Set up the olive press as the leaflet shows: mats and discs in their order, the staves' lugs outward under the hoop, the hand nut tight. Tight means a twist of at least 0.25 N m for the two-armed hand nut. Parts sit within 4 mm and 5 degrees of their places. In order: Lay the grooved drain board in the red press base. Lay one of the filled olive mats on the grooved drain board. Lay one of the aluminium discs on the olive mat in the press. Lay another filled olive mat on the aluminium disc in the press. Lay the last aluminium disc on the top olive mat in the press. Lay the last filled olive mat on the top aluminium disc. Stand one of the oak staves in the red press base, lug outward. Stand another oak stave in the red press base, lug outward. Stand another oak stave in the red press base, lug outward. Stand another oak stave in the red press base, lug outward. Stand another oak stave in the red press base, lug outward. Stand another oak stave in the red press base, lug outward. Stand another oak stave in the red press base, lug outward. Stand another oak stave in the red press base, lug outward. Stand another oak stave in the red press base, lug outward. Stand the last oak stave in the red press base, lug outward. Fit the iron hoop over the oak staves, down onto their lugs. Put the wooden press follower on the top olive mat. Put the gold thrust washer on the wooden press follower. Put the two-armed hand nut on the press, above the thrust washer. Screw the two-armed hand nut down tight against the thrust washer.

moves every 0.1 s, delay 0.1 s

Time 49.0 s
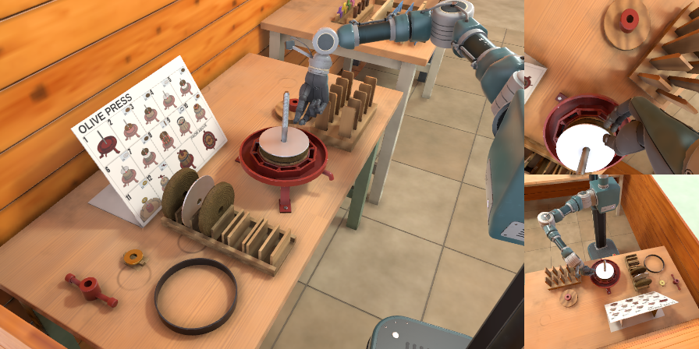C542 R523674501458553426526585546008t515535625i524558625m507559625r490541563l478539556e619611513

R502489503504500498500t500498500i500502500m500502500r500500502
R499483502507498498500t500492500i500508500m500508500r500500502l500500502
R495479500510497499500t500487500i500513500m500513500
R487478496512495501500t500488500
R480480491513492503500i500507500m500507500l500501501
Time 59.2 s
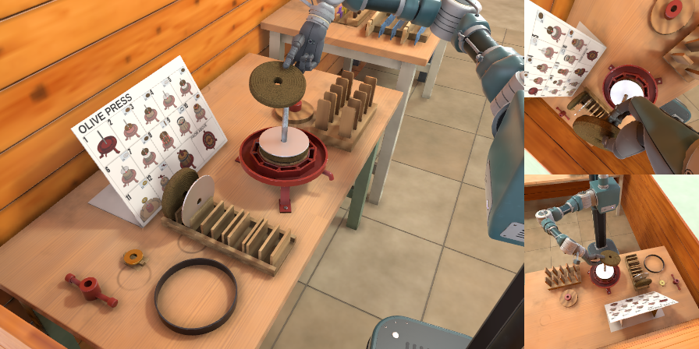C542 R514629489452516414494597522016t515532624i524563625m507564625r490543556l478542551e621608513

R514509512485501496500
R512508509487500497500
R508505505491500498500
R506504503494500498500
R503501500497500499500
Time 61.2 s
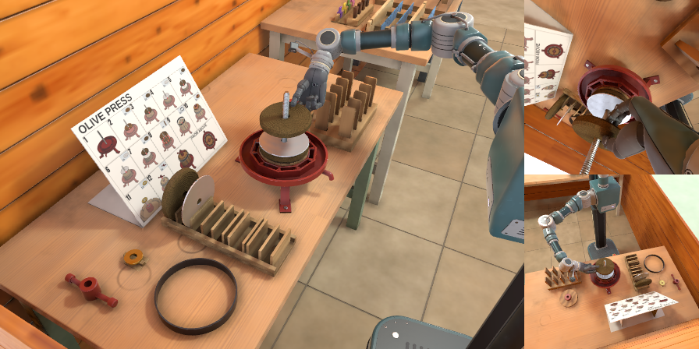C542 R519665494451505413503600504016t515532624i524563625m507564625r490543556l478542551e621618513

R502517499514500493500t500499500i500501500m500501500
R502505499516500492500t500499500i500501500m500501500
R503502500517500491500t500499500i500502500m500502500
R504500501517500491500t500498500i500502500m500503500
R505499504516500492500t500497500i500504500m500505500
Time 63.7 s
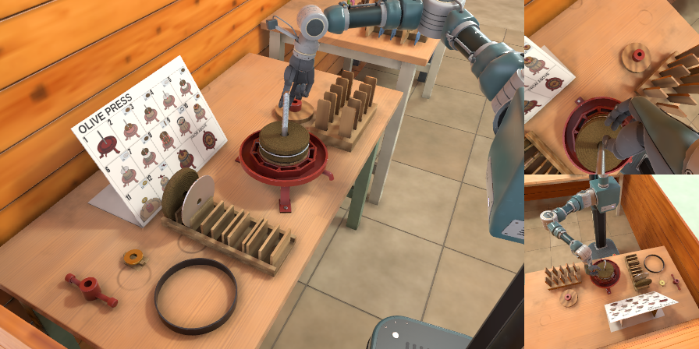C542 R509659496467573440510566575010t515535623i524561624m506561624r490540566l479539559e606602509

R472490480512489505500t500504499i499499500m500498500r500500499l500500499
R473492479512488505500t499492503i501504502m500504502r500500501l500500501
R474493478512488504500i500502501e474491487
R475495477512488504500r500500501e476492487
R477497476512488504500e478493487
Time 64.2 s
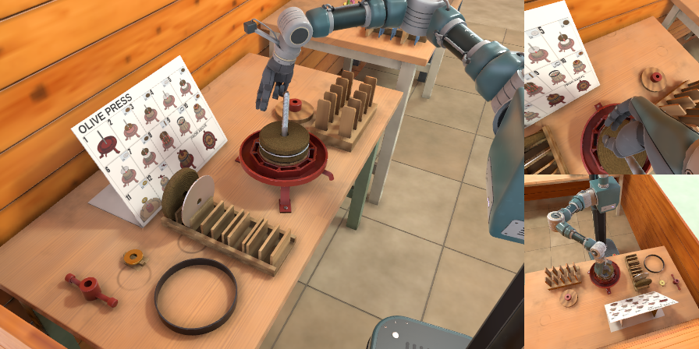C542 R494655485474584452486546588016t515532625i523563625m506563625r490540566l478539559e592598503

R479499474511487503500t500499500
R480500472511487503500
R480503472511487503500
R481505471511486502500
R482505471511486501500e477498482
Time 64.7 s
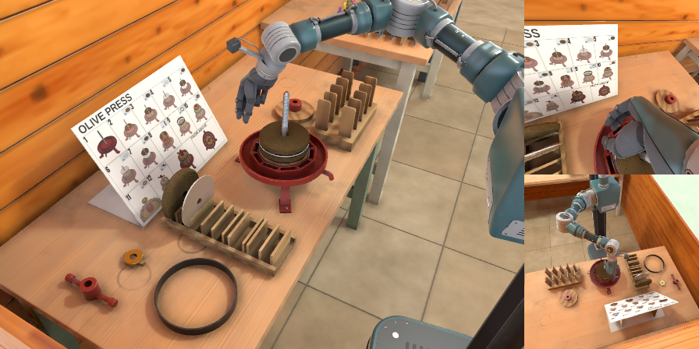C542 R484656473480591463465528589017t515531625i523563625m506563625r490540566l478539559e581596496

R482506470510486501500e477499481
R482507470510486501500e478499480
R483508470510486501500
R483507470510486501500
R483507470509486500500
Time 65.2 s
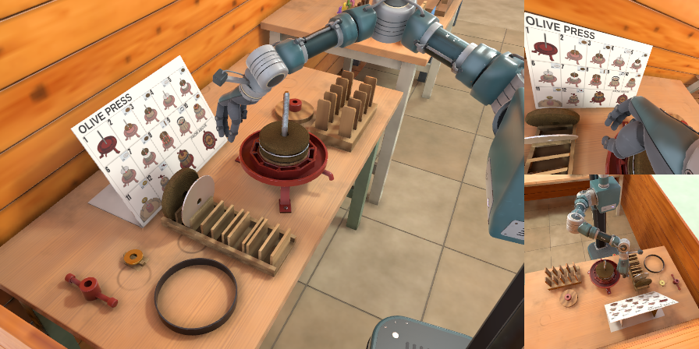C542 R474661459487596477443512581017t515531625i523563625m506563625r490540566l478539559e569596485

R483507470509485499500
R482506470509485499500e479503474
R482506470509485499500
R482505470509485498500
R483506471508486498500
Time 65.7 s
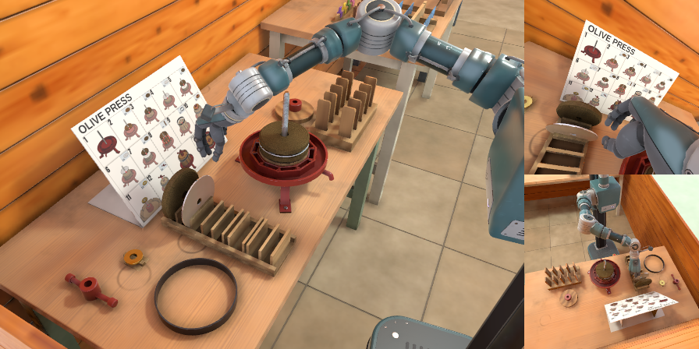C542 R463665443496600492422502562017t515531625i523563625m506563625r490540566l478539559e558598472

R484506474507487498500
R487506477506488498500
R491504483505491498500
R495502488503495499500
R498501494
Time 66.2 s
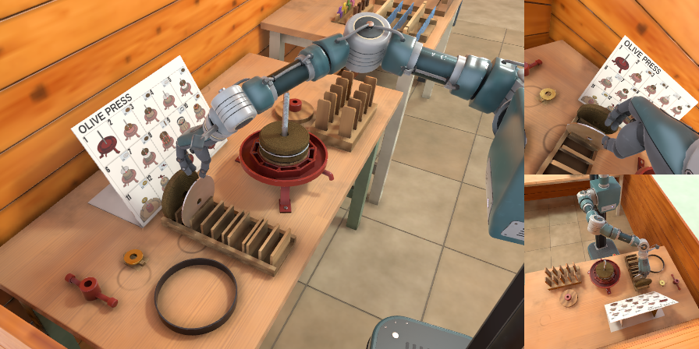C542 R458667435500600500413501549017t515531625i523563625m506563625r490540566l478539559e552602462

hold
hold
R501499500500499500500
hold
hold
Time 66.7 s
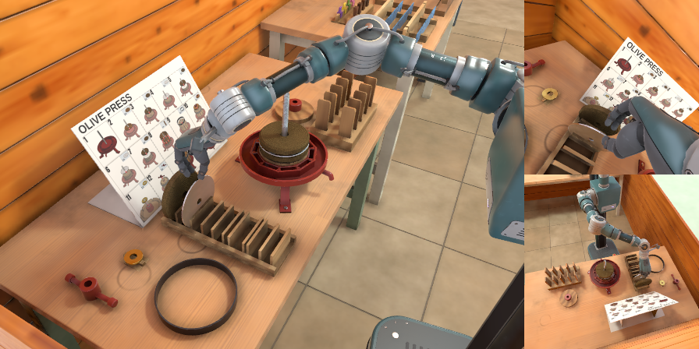C542 R458667435500600500412500548017t515531625i523563625m506563625r490540566l478539559e552602462

R501502498e499500497
R501505499e498500496
R500510499e498506497
R501515500
R501519500
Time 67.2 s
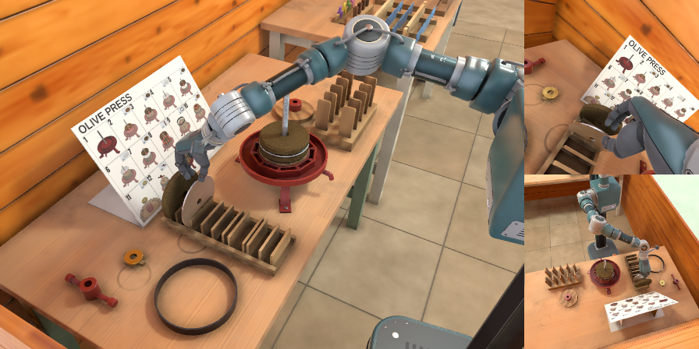C542 R458672435500600500412500548017t515531625i523563625m506563625r490540566l478539559e552603461

R501519500
R501515498
R501510498
hold
hold
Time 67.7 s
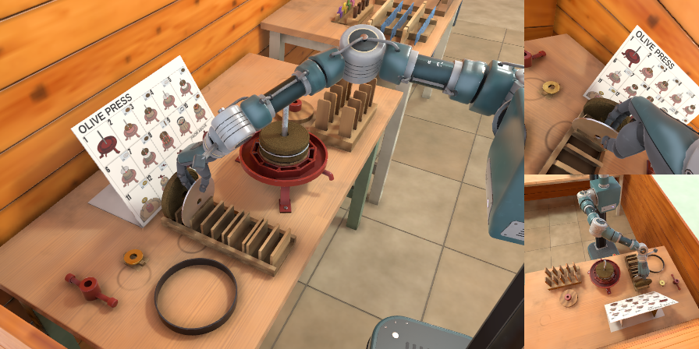C542 R458678435500600500412500548017t515531625i523563625m506563625r490540566l478539559e551607461

hold
Rt500506500i500495500m500495500
hold
Rt500506500i500495500m500495500
Rt500506500i500495500m500495500
Rt500505500i500495500m500495500
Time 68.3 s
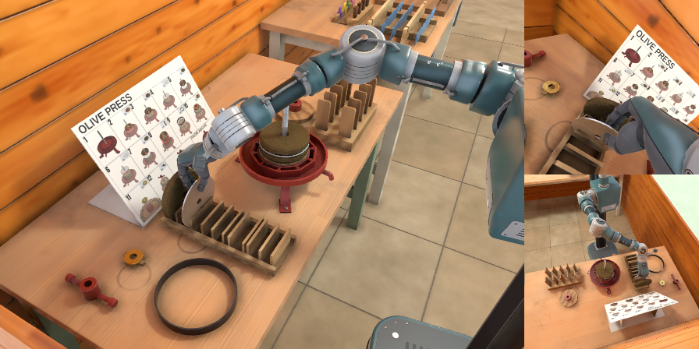C542 R458678435500600500412500548004t515538625i523557625m506557625r490540566l478539559e551607461

Rt500505500i500495500m500495500
Rt500503499m500499499
Rt501512495i499496498m500496497r500500499l501500499
Rt502522491i498492496m499492495r500500497l501500497
Rt503527488i497489495m499488494
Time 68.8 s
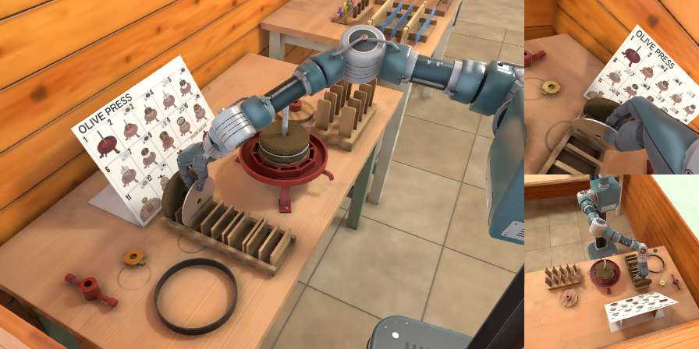C542 R458678435500600500412500548000t515541624i524554625m506555625r490540564l479539558e551607461

Rt503525489i497488495r500500497
R501496499r500500497l501500498
R501491499i498487494l501500498
R501481499r500500497l500500498
R502471500500501501500r500500497l500500498e502484501
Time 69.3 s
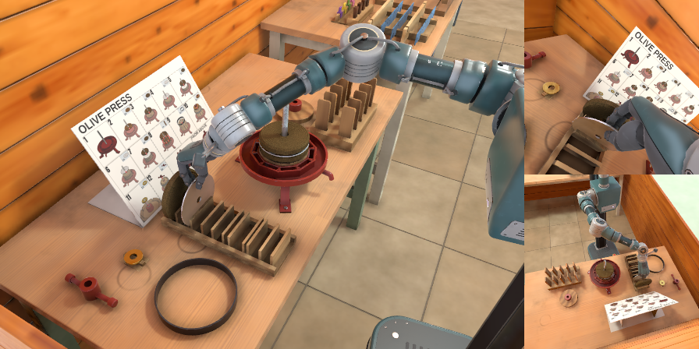C542 R458673435500600499412500548000t515542624i524554625m506554625r490540560l479539554e551605461

R503465503499502501500e505482505
R506464506496504502500i497488495r500501497l500501498e508482511
R509470510494507502500e511486516
R513478515491510504500e513489522
R515485517489511504500
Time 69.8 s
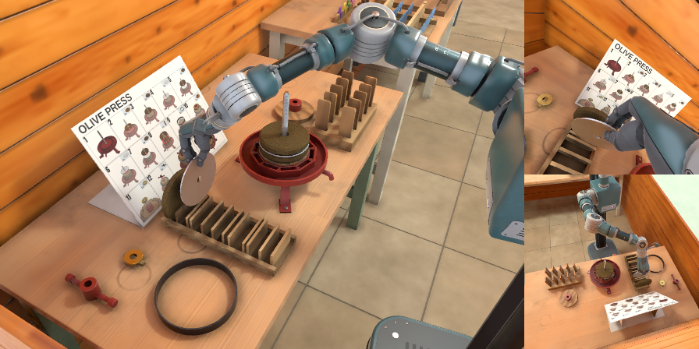C542 R461659439495600491417501557000t515542624i524554625m506554625r490541557l479540552e557596469

R516487518489512504500r499501499l500501499
R516487518488512503500
R516487518488512503500
R516488518488512502500r500502499l500501499
R516488518488512502500e519499522
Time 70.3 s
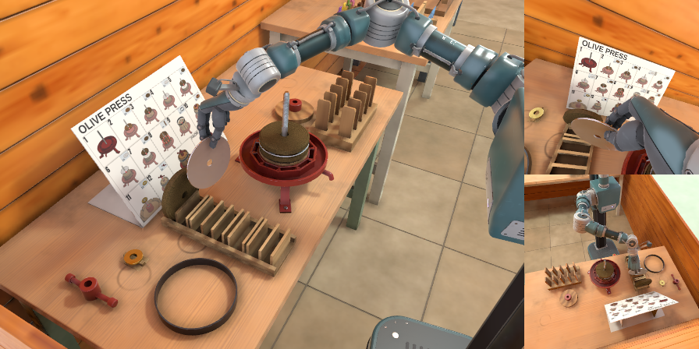C542 R470652449484594471433511573000t515542624i524554625m506554625r490542556l478542551e567595483

R516488518487511502500e519499521
R516489518487511501500e521500521
R516489519487511501500
R515488519486511500500
R516488518486510500500
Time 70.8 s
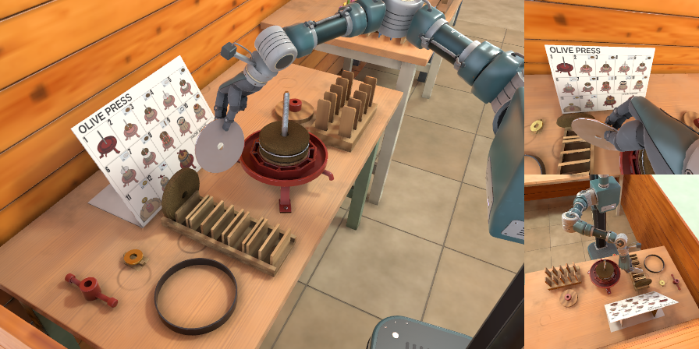C542 R477647458475585455447527580000t515542624i524554625m506554625r490543556l478542550e578595494

R516489518486510499500
R516489518486510499500
R515488518486509499500
R515488518486509499500
R515489517485508498500e521504512
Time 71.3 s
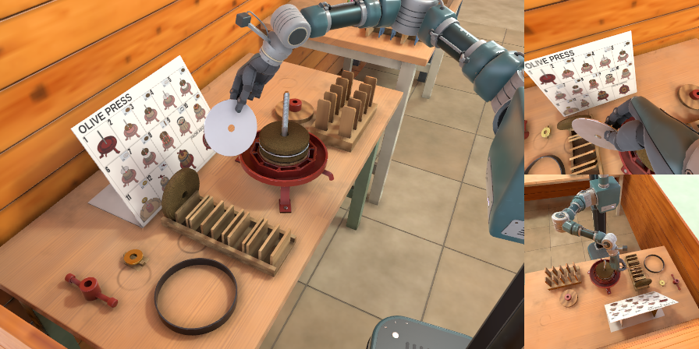C542 R484641467466572440461548579000t515542624i524554625m506554625r490543556l478542550e590597502

R516489517485508498500
R516488517485508497500
R517489516485508497500
R516490516484507497500
R517491516484506497500
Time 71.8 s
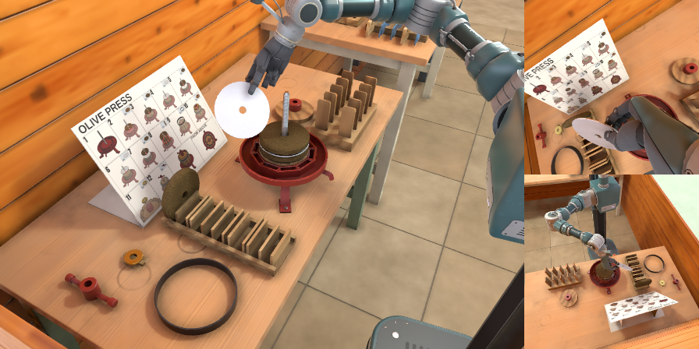C542 R493634477459553426475572565000t515542624i524554625m506554625r490543556l478542550e601600507

R517492515484506496500
R519493514484506496500
R519494514484505496500
R520496514484504496500
R520498513484504496500
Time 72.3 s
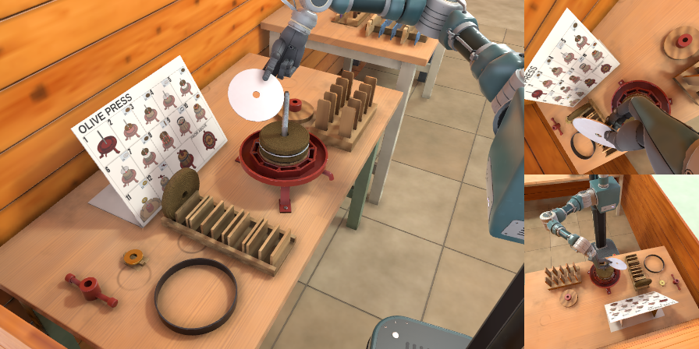C542 R502631484455535418485588545000t515542624i524554625m506554625r490543556l478542550e610605511

R520500513484504496500
R521502512483503495500e515508504
R521505511483502495500t504524489i496487494e515506503
R522507510484502495500e516509503
R520507510485501496500e514510502
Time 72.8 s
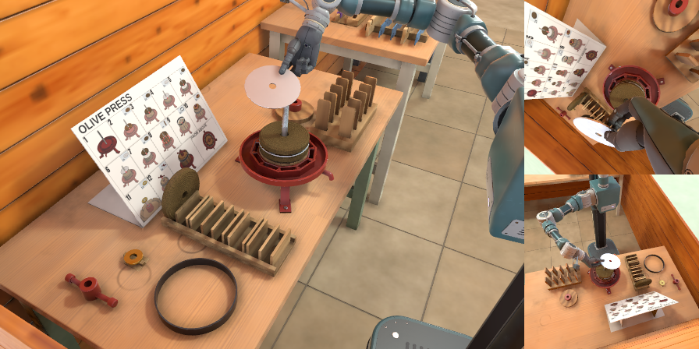C542 R513632491451511413496599515000t515542624i523554625m506554625r490543556l478542550e619609513

R518508508486500496500
R514506505489500497500
R510504503492500498500
R506502501495500499500
hold
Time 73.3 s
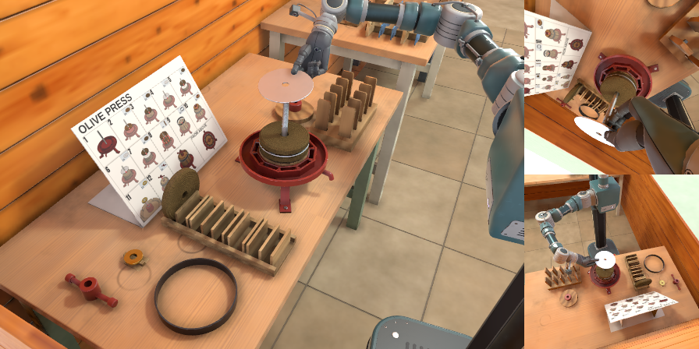C542 R519635494451500413500600500000t515542624i523554625m506554625r490543556l478542550e623612513

R501500498
hold
hold
hold
R501502499498500501500
R502506499496500502500
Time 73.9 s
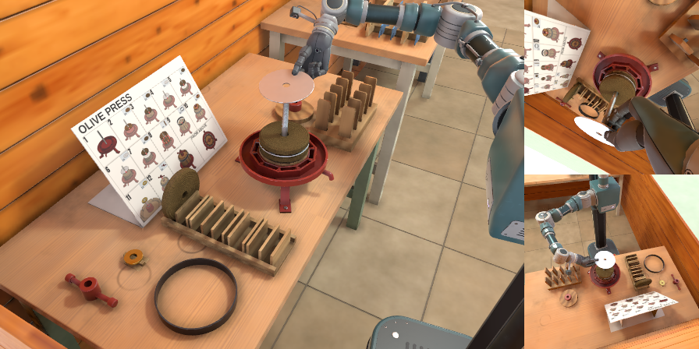C542 R519635493452499412499600499000t515542624i523554625m506554625r490543556l478542550e623613513

R502512499494501504500
R502516498493501505500
R502520498495500504500
R501523498
R501530498502500499500
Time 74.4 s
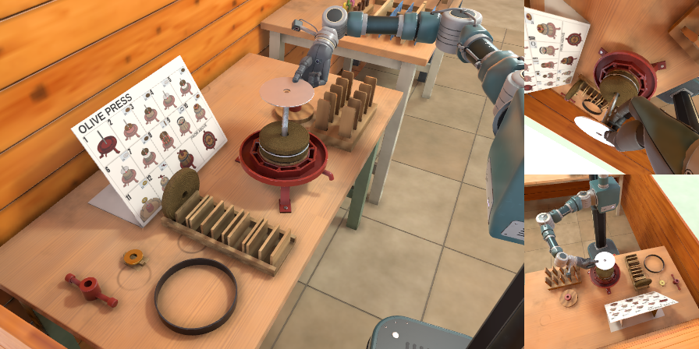C542 R519643494452488413493599490000t515542624i523554625m506554625r490543556l478542550e625617513

R501537498505500498500
R501540498507500497500
R501540498508500496500t503519492i498490496m500491495e493504499
R501531499509500494500t501506498i499497499m500497499
R501521499512500493500t500499500i500501500m500501500
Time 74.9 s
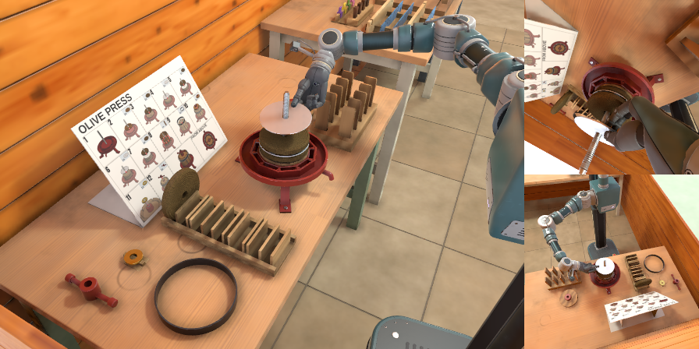C542 R519663493451500413499600500000t515541624i523554625m506554625r490543556l478542550e622620513

R501509498514500492500t500499500i500501500
R502504498515500491500t500500499i500502500m500505501
R501502498516500490500t500500499i500503500m500507501
R501500499516500490500t500499499i500503500m500509501
R502500502515501491500i500501500m500510502
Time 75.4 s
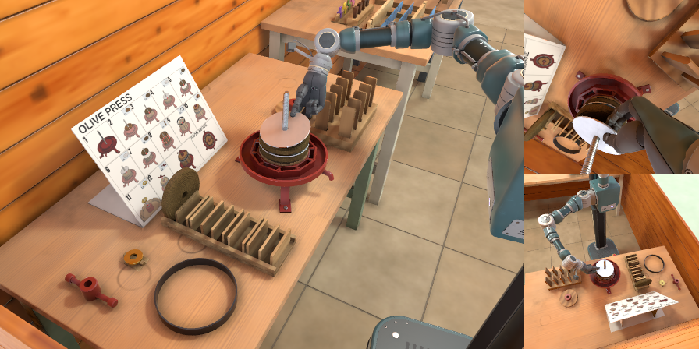C542 R519667493454529416514596526003t515537624i523557625m506553623r490543556l478542550e619615513

R504500506514501492500m500510502
R508499510512500494500m500509503
R509498513509500495500m500508502
R508497512506500497500m500498500
R506498508504500498500m500495499
